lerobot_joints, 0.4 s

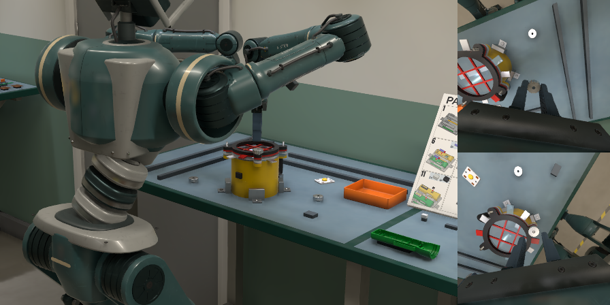R joints 116 33 -109 118 -72 76 134, 368 -97 174, 0 0 -100, -82 -58 0, 32. L joints 96 26 -91 92 95 -92 32, 476 84 164, 0 1 -100, 55 83 1, 24. Torso joints 356. Base. Camera -1089 -1207 659, 74 61 -28, 64 -77 1
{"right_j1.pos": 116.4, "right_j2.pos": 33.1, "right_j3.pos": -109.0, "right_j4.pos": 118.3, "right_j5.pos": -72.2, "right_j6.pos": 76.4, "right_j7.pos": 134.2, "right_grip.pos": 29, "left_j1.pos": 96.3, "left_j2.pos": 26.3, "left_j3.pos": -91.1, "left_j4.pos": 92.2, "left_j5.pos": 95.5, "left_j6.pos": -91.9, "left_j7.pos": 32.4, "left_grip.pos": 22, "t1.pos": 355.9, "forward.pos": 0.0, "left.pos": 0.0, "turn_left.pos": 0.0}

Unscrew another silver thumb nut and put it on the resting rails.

{"right_j1.pos": 116.6, "right_j2.pos": 33.1, "right_j3.pos": -108.9, "right_j4.pos": 118.3, "right_j5.pos": -72.0, "right_j6.pos": 76.6, "right_j7.pos": 134.1, "right_grip.pos": 29, "left_j1.pos": 95.5, "left_j2.pos": 29.9, "left_j3.pos": -91.6, "left_j4.pos": 94.5, "left_j5.pos": 94.5, "left_j6.pos": -90.9, "left_j7.pos": -8.5, "left_grip.pos": 13, "t1.pos": 354.3, "forward.pos": 0.1, "left.pos": -0.1, "turn_left.pos": 0.0}
